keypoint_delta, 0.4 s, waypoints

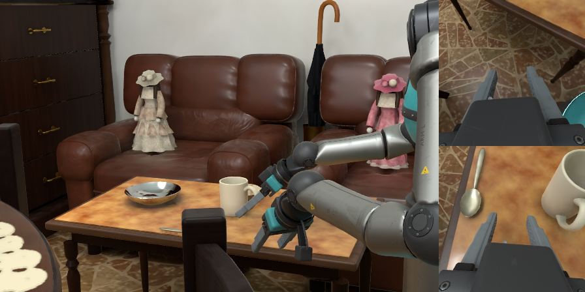R 51 504 1465, -67 69 29, 39 -1 92, 45. L 86 455 1104, -23 69 68, 95 0 32, 45. Camera 1007, -1 22 98, 100 3 0

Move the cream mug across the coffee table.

R534467505502501508506500506 L500500500
